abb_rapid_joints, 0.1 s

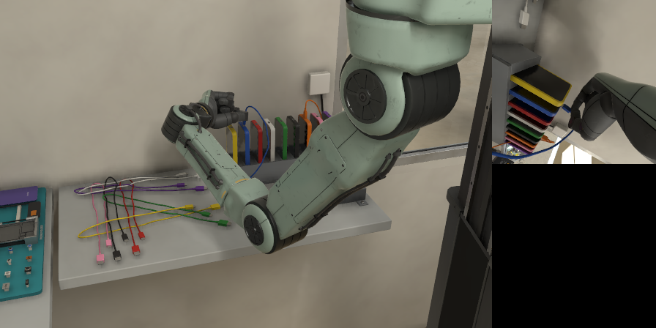R joints 56 30 79 -71 -66 -21, 258 -678 1040, -89 -43 -17, 44 -90 -3, 0, tips 21 52 128, 25 63 131, 8 54 75, -14 52 67. Torso joints 645. Camera 285 672 1612, -2 -88 -47, -100 2 -1
MoveAbsJ [55.5,30.3,78.6,-70.6,-66.4,-20.8], vmax, fine, tool0;
g_MoveTo 0.0;
Set_thumb [21.2,51.9,128.4];
Set_index [25.1,62.6,131.3];
Set_middle [8.3,54.4,75.3];
Set_ring [-14.1,52.4,66.9];
Set_torso [645.1];

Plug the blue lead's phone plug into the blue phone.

MoveAbsJ [55.5,30.2,77.0,-70.9,-66.0,-19.5], vmax, fine, tool0;
Set_thumb [28.1,79.9,106.5];
Set_index [31.9,35.1,107.0];
Set_middle [8.3,54.3,74.9];
Set_ring [-14.0,52.3,66.4];
